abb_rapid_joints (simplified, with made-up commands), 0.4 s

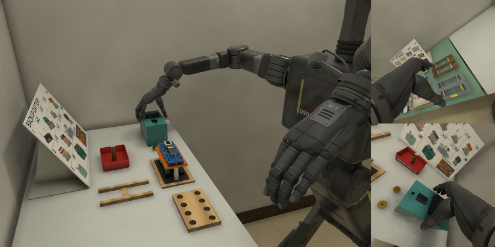R joints 105 101 -111 95 85 -46 2, 375 -590 102, 0 0 -100, 99 -11 0, 96, tips 16 -12 123, 21 106 124, 4 106 125, -13 107 122, -27 101 104. L joints 88 62 -50 118 77 -102 48, 417 281 340, 0 0 -100, -100 0 0, 96, tips 15 12 123, 21 -106 124, 4 -106 125, -13 -107 122, -28 -104 102. Torso joints 353. Base. Camera 751 561 627, -38 -82 -42, -91 42 0
T_ROB_R: MoveAbsJ [104.7,100.7,-111.4,95.3,85.5,-46.1,2.3], v10, fine, tool0;
T_ROB_R: g_MoveTo 96.0;
T_ROB_R: Set_thumb [15.6,-11.8,123.1];
T_ROB_R: Set_index [21.4,105.6,124.3];
T_ROB_R: Set_middle [4.0,105.9,125.4];
T_ROB_R: Set_ring [-12.5,106.6,121.6];
T_ROB_R: Set_little [-27.4,100.9,104.1];
T_ROB_L: MoveAbsJ [88.4,62.1,-49.5,118.2,76.8,-102.2,48.3], v10, fine, tool0;
T_ROB_L: g_MoveTo 96.0;
T_ROB_L: Set_thumb [15.0,12.0,123.1];
T_ROB_L: Set_index [21.1,-105.7,124.2];
T_ROB_L: Set_middle [4.0,-106.2,125.3];
T_ROB_L: Set_ring [-12.5,-106.9,121.5];
T_ROB_L: Set_little [-28.1,-104.4,102.2];
Set_torso [352.8];
Set_base [0.0,0.0,0.0];

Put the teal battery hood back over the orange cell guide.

T_ROB_R: MoveAbsJ [103.9,100.4,-112.3,95.1,85.4,-44.3,2.6], v30, fine, tool0;
T_ROB_R: Set_thumb [15.7,-11.5,123.5];
T_ROB_R: Set_index [21.3,105.4,124.2];
T_ROB_R: Set_middle [4.1,106.1,125.3];
T_ROB_R: Set_ring [-12.5,106.6,121.7];
T_ROB_R: Set_little [-28.1,103.9,102.1];
Set_base [0.0,0.1,0.0];
